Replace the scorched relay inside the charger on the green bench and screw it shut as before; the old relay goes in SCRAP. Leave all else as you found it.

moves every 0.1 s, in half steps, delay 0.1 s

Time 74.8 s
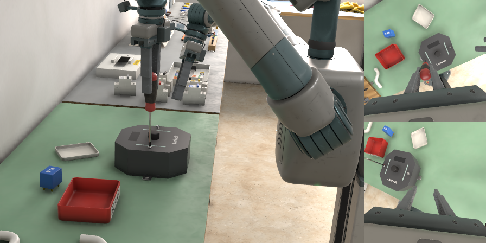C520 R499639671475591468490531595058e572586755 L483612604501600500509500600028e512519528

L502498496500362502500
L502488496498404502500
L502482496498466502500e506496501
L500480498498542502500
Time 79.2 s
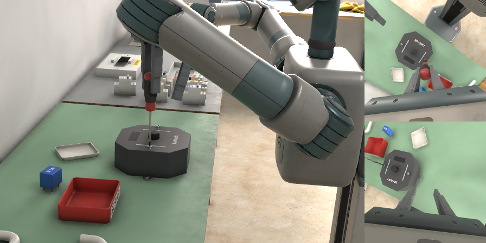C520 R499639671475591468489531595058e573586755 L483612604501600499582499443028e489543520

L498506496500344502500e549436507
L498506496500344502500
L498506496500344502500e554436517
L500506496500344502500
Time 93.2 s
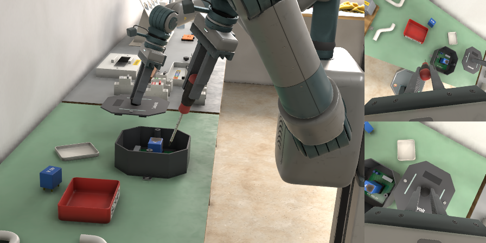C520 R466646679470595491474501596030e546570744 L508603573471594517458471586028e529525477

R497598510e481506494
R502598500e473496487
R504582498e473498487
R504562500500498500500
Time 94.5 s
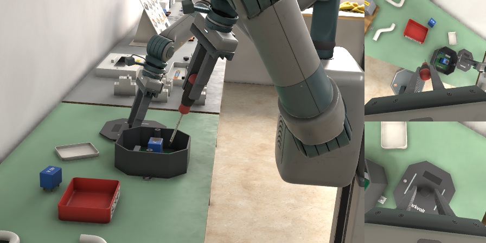C520 R466667681470595492473500596057e542572742 L508603573471594517458471586028e529525477

R502494498
R504472500
R508444499
R514410495500502500500
R520392482500504496503
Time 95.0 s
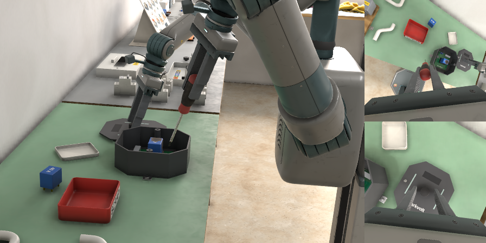C520 R466661681470595492473500596057e544569743 L508603573471594517458471586028e529525477

R530402453501510490500e495440470
R538426420502516484500e461428446
R544460391502522480500e428424421
R544484375504526478505e410422404
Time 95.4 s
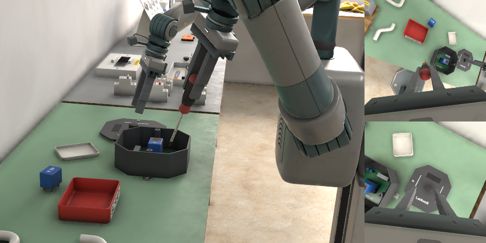C520 R471647671476597494480501598060e542558736 L508603573471594517458471586028e529525477

R545498369504526478500e403430391
R547504367502526476500e402440383
R547504367502526476500e403464389
R545504369502526476505e402488399
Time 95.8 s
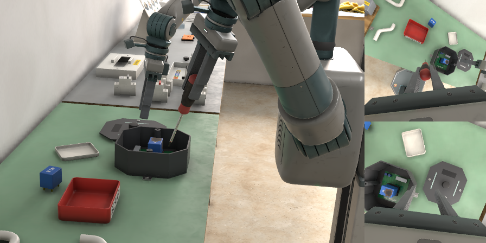C520 R478647651488599499495501600065e526548719 L508603572471594517458471586028e529525477

R541506385500522480500e408524427
R535506404500518484500e411564456
R530508419499514488500e410612485
R526510433499510492500e413640496
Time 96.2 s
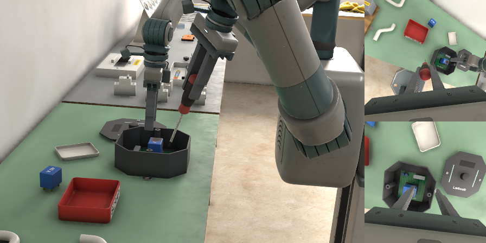C520 R483648635497600501505500600070e512554709 L508603572471594518458471586028e529525477

R518508454e436618502
hold
R505500491
R504500498498500500500 L504498500
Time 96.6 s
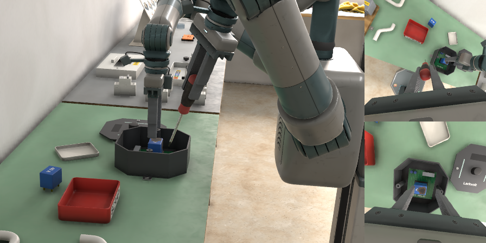C520 R485650628500600500509500600070e504568709 L508603572471594518458471586028e529525477

R504500500
hold
hold
R500476504e512474499
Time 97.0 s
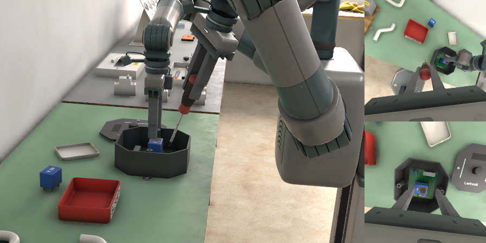C520 R486650628500600499509501600070e504569710 L508603572471594518458471586028e529525477

R499452510e524450498
R497432514e538426500
R499426514e542424500
R499426514
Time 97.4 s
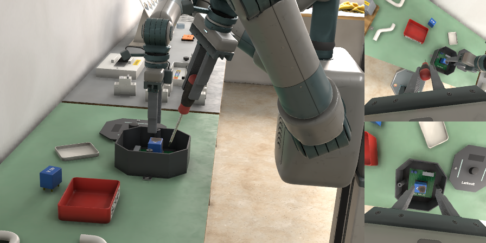C520 R485642629500600500509500600070e509560710 L508603572471594518458471586028e529525477

R497428514
R497448510
R501470506
hold
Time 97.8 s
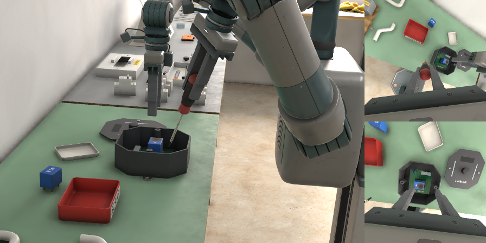C520 R484633631500600499509501600070e513553711 L508603572471594518458471586028e529525477

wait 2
R502498500
R502498502
R501496506
R499494512502502502500
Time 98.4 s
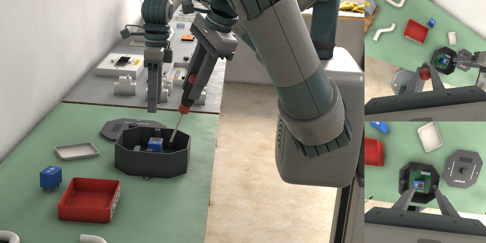C520 R485632631500600499509501600070e514553711 L508603572471594518458471586028e529525477

R496492520504504504500
R495488531504504504500
R494486539505506506500
R495482547507506505500e530484521
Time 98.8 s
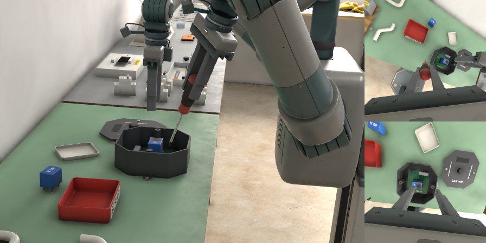C520 R484631635499600501510499599070e516552713 L508603572471594518458471586028e529525477

R493480555507508507500e538478522
R494476563509508509500e545474526
R495474571509510509500e551476529
R496470579509510509500e555478533
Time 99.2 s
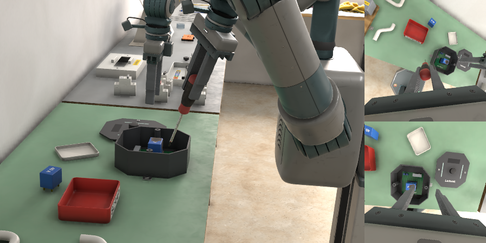C520 R482628645494600506515495599070e523549717 L508603572471594518458471586028e529525477

R498468585509512509500e562480536
R501466590509512509500e568480538
R507466596509514511500e572482539
R512464599509514511500e579484543
